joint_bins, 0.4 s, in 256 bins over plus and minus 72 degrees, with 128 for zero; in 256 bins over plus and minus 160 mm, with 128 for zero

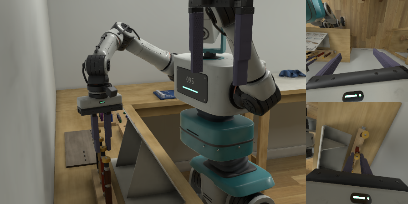R joints 123 0 -119 73 131 -76 149, 479 24 206, 0 0 -100, 100 1 0, 24. L joints 150 4 112 46 29 115 128, 383 485 508, 0 0 -100, 0 100 0, 128. Torso joints 388. Base. Camera 770 1033 635, -41 -87 -27, -90 43 -2

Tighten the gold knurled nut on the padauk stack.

128 128 128 128 128 128 133 77 128 128 128 128 128 128 128 255 128 128 128 128
